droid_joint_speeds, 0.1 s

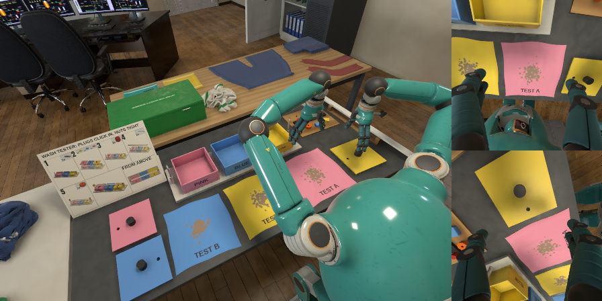R joints 116 95 -54 128 119 -101 -90, 374 -254 146, -2 3 -100, -91 40 3, 126, tips 0 -75 146, 12 74 147, -12 74 147. L joints 149 39 -79 87 -60 97 -8, 437 -48 208, 0 0 -100, 0 -100 0, 126, tips 0 75 145, 12 -74 147, -12 -74 147. Torso joints 337. Base. Camera -79 500 850, 66 -24 -71, -42 -90 -9

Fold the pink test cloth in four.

[0.35, 0.00, -0.36, 0.04, 0.00, 0.05, -0.07, 0.00, 0.000, 0.000, 0.000, 0.000, 0.000, 0.000, 0.000, 0.000, 0.000, 0.01, 0.00, 0.00, 0.00, 0.00, 0.00, 0.00, 0.00, 0.000, 0.000, 0.000, 0.000, 0.000, 0.000, 0.000, 0.000, 0.000, -0.001, 0.000, 0.000, 0.00]
